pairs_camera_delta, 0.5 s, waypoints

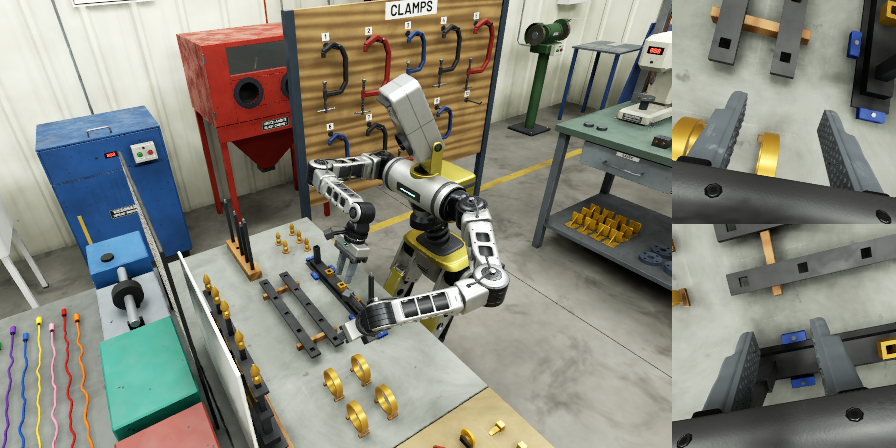R 23 155 1284, -25 90 36, -52 -44 74, 40. L 44 296 1166, -28 39 87, 86 -30 41, 55. Base. Camera 1019, -4 -84 -53

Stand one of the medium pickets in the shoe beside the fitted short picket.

R: position x=-133 y=-81 z=+119 rotation rx=+0.1 ry=+0.0 rz=+0.1 | L: position x=+0 y=+0 z=+0 | base forward=+0 left=+0 turn_left=+0.0
